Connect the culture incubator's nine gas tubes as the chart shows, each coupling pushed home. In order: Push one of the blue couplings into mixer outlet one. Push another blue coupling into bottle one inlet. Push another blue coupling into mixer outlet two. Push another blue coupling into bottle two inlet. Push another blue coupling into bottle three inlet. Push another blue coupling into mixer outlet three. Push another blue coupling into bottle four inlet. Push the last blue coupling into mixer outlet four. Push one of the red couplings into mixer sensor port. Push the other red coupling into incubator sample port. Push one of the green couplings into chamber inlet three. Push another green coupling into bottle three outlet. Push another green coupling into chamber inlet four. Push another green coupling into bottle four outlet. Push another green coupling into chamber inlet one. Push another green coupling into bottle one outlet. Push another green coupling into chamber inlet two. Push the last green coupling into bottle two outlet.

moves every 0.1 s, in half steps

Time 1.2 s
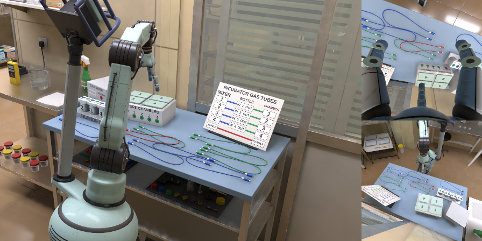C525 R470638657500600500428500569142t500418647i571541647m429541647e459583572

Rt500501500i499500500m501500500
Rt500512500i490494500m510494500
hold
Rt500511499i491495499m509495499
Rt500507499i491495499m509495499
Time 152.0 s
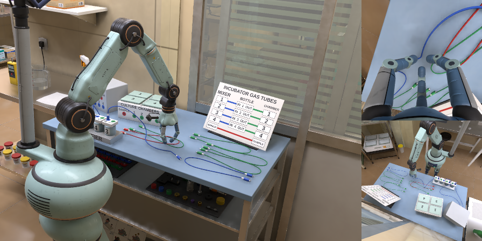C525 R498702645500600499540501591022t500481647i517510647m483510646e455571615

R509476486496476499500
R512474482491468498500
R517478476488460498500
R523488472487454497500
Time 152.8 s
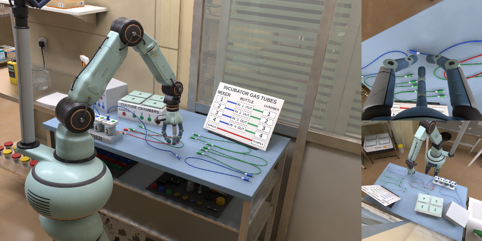C525 R506700634507599485480516597022t500481647i517510647m483510646e456571613

R513532487487456500500t500504498i495497498m505497498
R510528490490462500500t500501500i500499500m500500501
R508524494493470499500i500500501m500500501
R504520495493476499500i501501501m499501501
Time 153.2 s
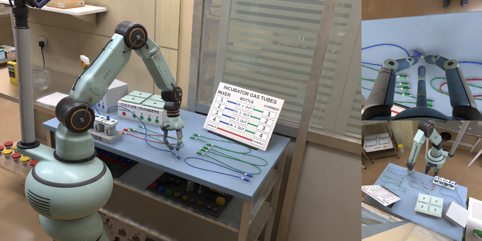C525 R509706632512597481453523585019t500483646i515508646m485509647e459575616

R503514497494482501500
R501508498497488500500
R501504498498494499500
hold
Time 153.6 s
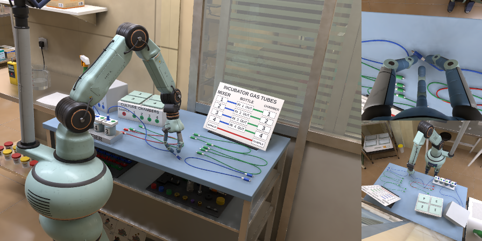C525 R509708632514597479445526579020t500482647i515509647m485509647e460576617

hold
R502502501
R504504498500502500500
R505508497
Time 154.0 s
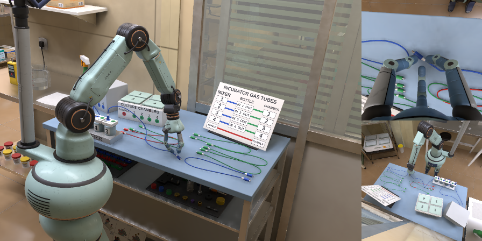C525 R510709631514597479445526580020t500482647i515509647m485509647e460577617

R507508495500502500500
R507508495500504500500
R504510495
R504510495500502500500
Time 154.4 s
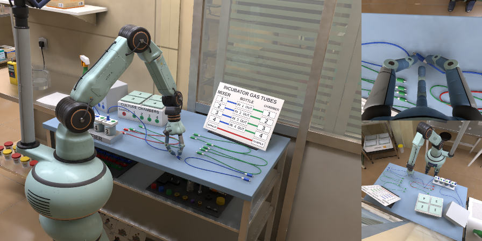C525 R511711630514597478447526581020t500482647i515509647m485509647e462578618

R505510497500502500500
R505508497500504500500
R504508498
R501506498
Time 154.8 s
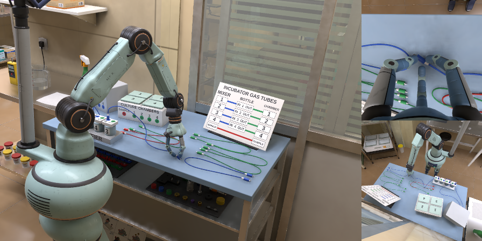C525 R512713630513597478449526582020t500482647i515509647m485509647e463580618

R500506500
R500508500
R500508500
R500506500
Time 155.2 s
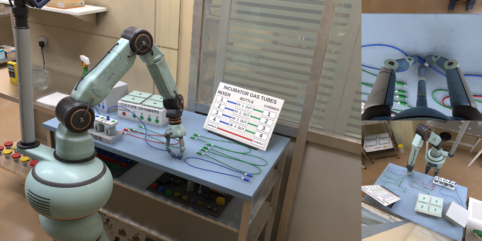C525 R512714630514597478449526582020t500482646i515509647m485509647e464580619

R500500500
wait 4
Rt500499500
hold
R500504500
